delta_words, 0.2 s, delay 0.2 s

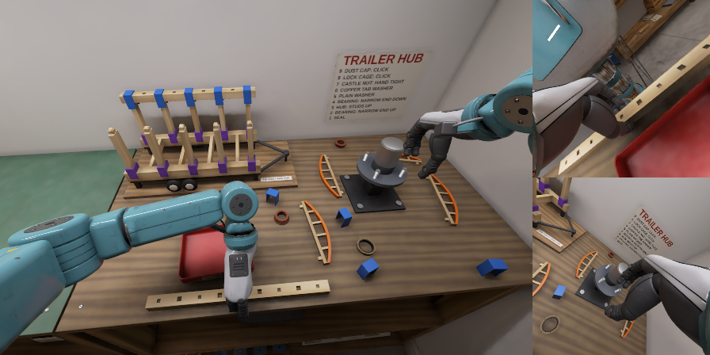R 304 319 357, 0 100 0, 6 0 100, 50, tips 15 14 124, 21 79 126, 4 79 125. L -58 544 174, 0 100 0, -9 0 100, 19, tips 15 -28 124, 21 -62 125, 4 -63 125. Base. Head 3 46. Camera 560, 0 72 70, 100 0 0

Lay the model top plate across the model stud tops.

Rt500499500m500500500 L up 11 tipaway 0 close 15t503475491i499516494m500508497 B500500500
